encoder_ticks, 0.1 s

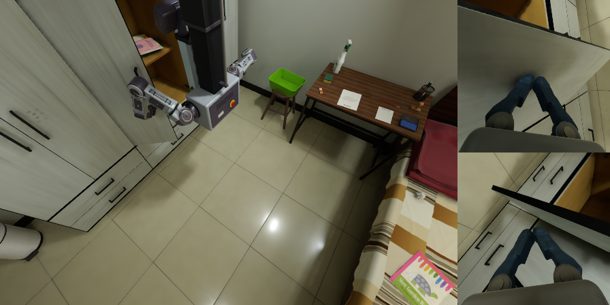R joints 96 87 47 53 45 -65 -89, 279 -552 795, 42 56 -71, 16 73 66, 0. L joints 138 15 -19 124 -49 12 29, 425 201 907, 61 -52 -61, -49 35 -79, 0. Torso joints 414. Base. Camera -636 630 1872, 35 -40 -85, -79 -61 -4
3146,3038,2582,2649,2561,1311,1037,0,3619,2221,1828,3454,1487,2185,2376,0,414,0,0,2048

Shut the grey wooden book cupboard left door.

3113,2888,2563,2527,2480,1224,1067,1,3581,2131,1943,3336,1582,2206,2568,1,414,0,0,2048
